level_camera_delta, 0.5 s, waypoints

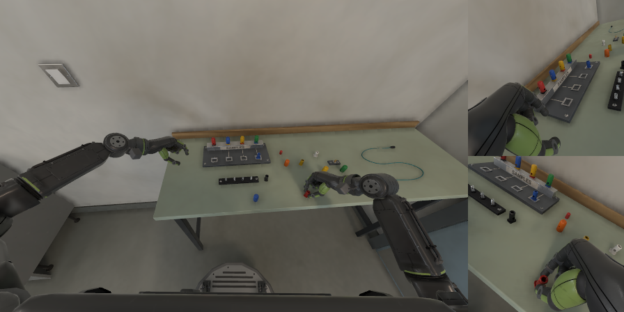R 293 553 298, -28 95 -9, -29 1 96, 2, tips 15 35 124, 16 60 125, 6 44 71, -10 40 62, -21 39 56. L -214 486 421, 45 89 0, -58 29 -76, 22, tips 15 -21 124, 15 -73 125, 6 -44 74, -10 -40 66, -21 -39 60. Base. Camera 580, 0 75 66, 100 0 0

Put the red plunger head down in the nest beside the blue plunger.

R454462536500516500498t501506498i500495499m500500496r500501498l500501498 Lt500500500i500500500m500500500r500500499l500500500 B500500500
